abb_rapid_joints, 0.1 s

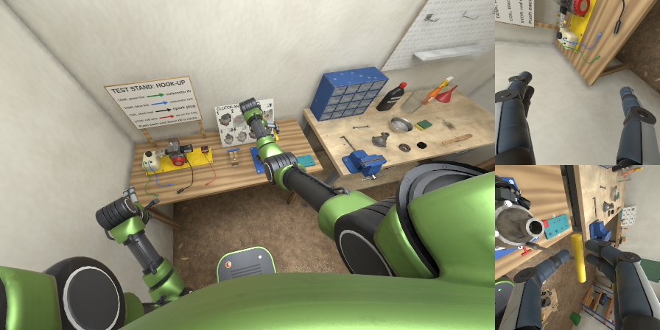R joints -6 43 52 -15 -97 100, 697 -292 1142, -6 -82 -57, -6 -57 82, 22, tips 0 -20 145, 12 19 147, -12 19 147. L joints 26 -15 134 0 -109 0, 425 385 1147, 69 33 -65, -58 -28 -76, 126, tips 0 75 145, 12 -74 147, -12 -74 147. Torso joints 842. Base. Head -12 58. Camera 102 -14 1833, 52 -11 -85, -21 -98 0
T_ROB_R: MoveAbsJ [-6.4,43.1,52.1,-14.9,-97.3,99.8], vmax, fine, tool0;
T_ROB_R: g_MoveTo 22.3;
T_ROB_R: Set_thumb [0.0,-20.2,144.9];
T_ROB_R: Set_index [11.5,19.5,146.8];
T_ROB_R: Set_middle [-11.5,19.1,146.8];
T_ROB_L: MoveAbsJ [25.7,-15.3,134.5,0.1,-109.3,0.0], vmax, fine, tool0;
T_ROB_L: g_MoveTo 126.1;
T_ROB_L: Set_thumb [0.0,75.2,145.4];
T_ROB_L: Set_index [11.5,-74.1,146.5];
T_ROB_L: Set_middle [-11.5,-74.1,146.5];
Set_torso [842.3];
Set_base [0.0,0.0,0.0];
Set_head [-11.9,58.1];

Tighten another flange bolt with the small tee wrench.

T_ROB_R: MoveAbsJ [-7.0,43.4,52.4,-14.9,-98.0,100.1], vmax, fine, tool0;
T_ROB_R: g_MoveTo 22.4;
T_ROB_R: Set_thumb [0.0,-19.7,144.9];
T_ROB_R: Set_index [11.5,19.6,146.7];
T_ROB_R: Set_middle [-11.5,18.4,146.7];
Set_base [-0.1,0.0,0.0];
